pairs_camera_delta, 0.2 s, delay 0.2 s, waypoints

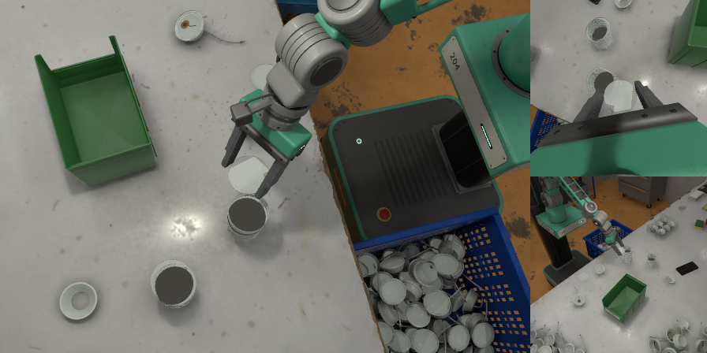R -32 -3 771, -35 59 72, -72 -66 20, 68. Camera 895, 10 -29 -95

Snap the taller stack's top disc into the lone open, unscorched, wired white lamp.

position x=-2 y=-86 z=+56 rotation rx=-5.6 ry=+10.7 rz=+4.2 grip=-5
